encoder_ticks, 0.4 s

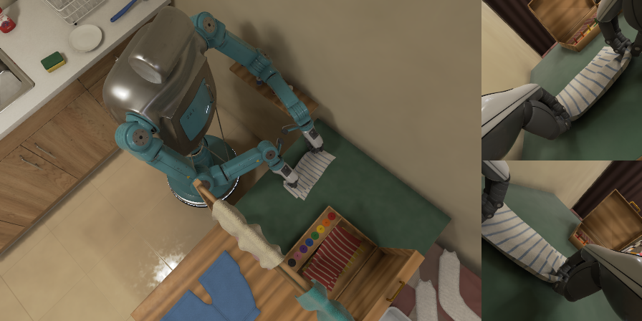R joints 44 3 -57 74 -4 -80 70, 553 -43 824, 5 -2 -100, 96 -29 5, 0, tips 15 42 122, 21 55 124, 5 55 124. L joints 43 21 -47 76 25 -55 23, 590 137 822, 4 -1 -100, -96 29 -4, 0, tips 16 -43 123, 21 -57 124, 4 -56 124. Torso joints 345. Base. Camera 614 -485 2226, -19 30 -94, 91 42 -6
2549,2087,1404,2890,2001,1138,2850,0,15,42,122,21,55,124,5,55,124,2539,2285,1518,2913,2335,1427,2306,0,16,-43,123,21,-57,124,4,-56,124,345,0,0,2048

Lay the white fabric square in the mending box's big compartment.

2568,2098,1421,2922,2019,1115,2819,0,16,51,119,20,48,121,5,54,123,2567,2279,1524,2924,2344,1393,2304,0,16,-53,119,20,-49,121,4,-53,123,345,0,0,2048
